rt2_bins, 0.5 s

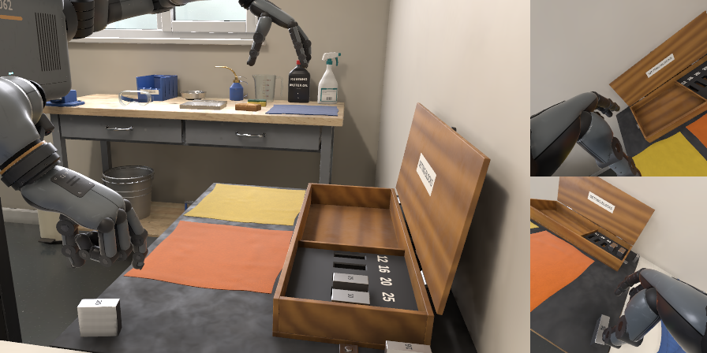R 393 -315 101, -2 18 -98, 100 -4 -2, 40, tips 17 8 124, 27 85 125, 6 44 75, -13 40 67. L 563 223 337, 0 0 -100, -100 0 0, 96, tips 17 13 122, 29 -106 123, 6 -107 125, -18 -107 121. Base. Camera 652 -823 368, -10 96 -27, 99 11 1

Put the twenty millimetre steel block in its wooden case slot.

0 113 125 107 131 128 129 150 128 128 128 128 128 128 128 128 128 128 128 128 128 128 128 128 128 128 0 128 128 128 128 128 128 128 128 128 128 128 128 128 128 128
